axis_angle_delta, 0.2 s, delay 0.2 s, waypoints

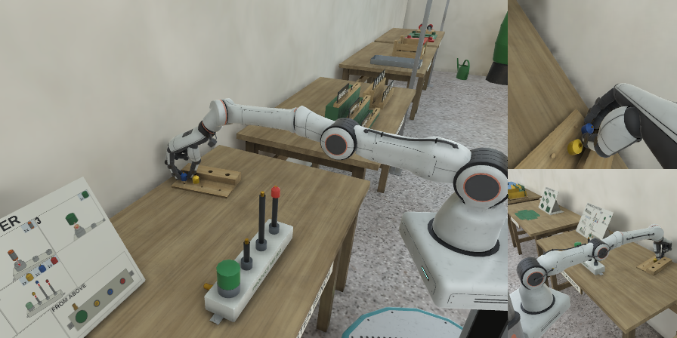R 890 -376 33, 7 -11 -99, 100 -2 8, 20, tips 21 45 176, 33 86 178, 9 87 178, -14 57 94, -30 55 85. Base. Camera 585 794 697, 3 -88 -48, -100 -4 1

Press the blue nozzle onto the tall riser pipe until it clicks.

position: 0.0 0.0 0.0; rotation: 0.01 0.05 1.00 0.4; gripper: 1.8; thumb: 0.0 -0.1 0.0; index: 0.1 0.0 0.0; middle: 0.0 -0.7 0.0; ring: 0.0 0.0 0.0; little: 0.0 0.0 0.0
base: 0.0 0.0 0.0
